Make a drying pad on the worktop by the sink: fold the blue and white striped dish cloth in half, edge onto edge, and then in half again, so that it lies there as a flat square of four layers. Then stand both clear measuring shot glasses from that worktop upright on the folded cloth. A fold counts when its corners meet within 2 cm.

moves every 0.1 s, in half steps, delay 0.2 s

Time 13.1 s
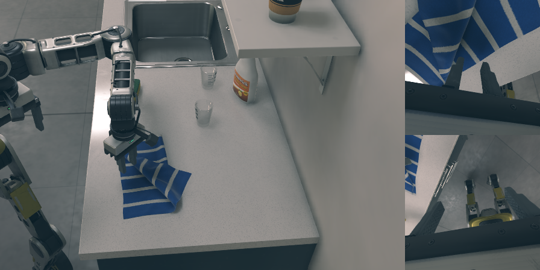C543 R409688430500600500438500422110e355644384 L466741458500600500450500413031e453685529

L544500420499438499500
L544500423499438499500
L540504430499440499500
L531510441499446499500
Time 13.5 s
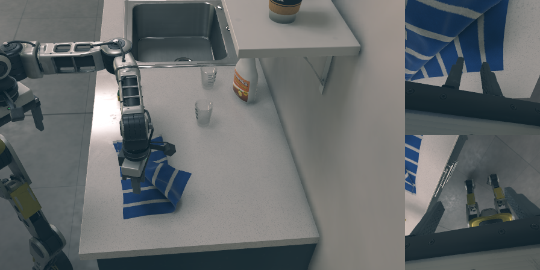C543 R409688430500600500438500422110e355644384 L475742443499600500490500401031e455684515

L522534460499466499500
L514556480
L506552494
L501534499
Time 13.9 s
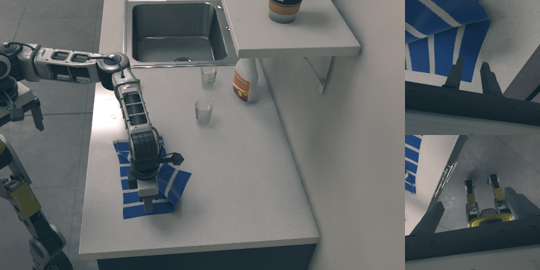C543 R409688430500600500438500422110e355644384 L481749432500600500522500402031e454688499

L500516500
hold
hold
L500506500500500500469
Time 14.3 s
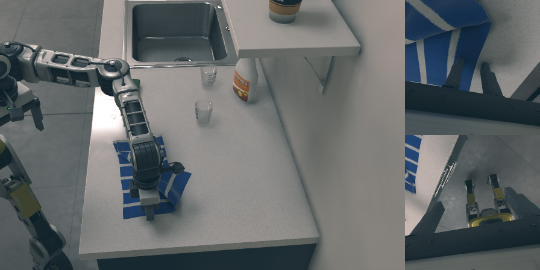C543 R409688430500600500438500422110e355644384 L481753432500600500522500402031e454690498

hold
hold
hold
hold
hold
